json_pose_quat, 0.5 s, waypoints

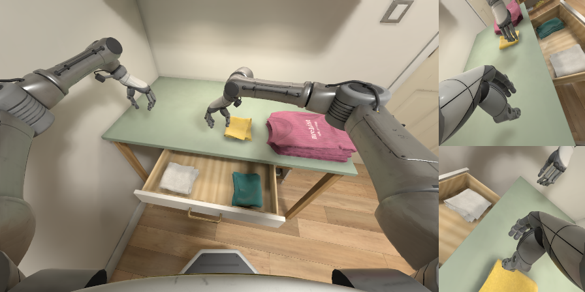R 686 1 847, -3 -13 -99, 20 97 -14, 57, tips 13 14 134, 25 87 136, 7 88 136, -12 88 131. L 752 363 903, -4 17 -99, -20 96 17, 36, tips 14 -25 134, 24 -77 135, 6 -76 135, -12 -77 131. Base. Head 0 49. Camera 135 1 1329, 65 0 -76, 0 -100 0
{"right": {"position": [0.686, 0.001, 0.847], "rotation": [0.008, -0.103, -0.992, 0.068], "gripper": 0.057, "thumb": [0.013, 0.014, 0.134], "index": [0.025, 0.087, 0.136], "middle": [0.007, 0.088, 0.136], "ring": [-0.012, 0.088, 0.131]}, "left": {"position": [0.752, 0.363, 0.903], "rotation": [0.010, 0.103, -0.991, -0.085], "gripper": 0.036, "thumb": [0.014, -0.025, 0.134], "index": [0.024, -0.077, 0.135], "middle": [0.006, -0.076, 0.135], "ring": [-0.012, -0.077, 0.131]}, "base": [0.000, 0.000, 0.000], "head": [0.000, 0.851]}

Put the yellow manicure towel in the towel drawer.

{"right": {"position": [0.752, -0.054, 0.819], "rotation": [0.009, -0.098, -0.992, 0.078], "thumb": [0.012, 0.014, 0.134], "index": [0.025, 0.088, 0.136], "ring": [-0.011, 0.088, 0.131]}, "left": {"position": [0.751, 0.363, 0.903], "index": [0.025, -0.076, 0.135], "ring": [-0.012, -0.078, 0.131]}, "head": [-0.003, 0.851]}
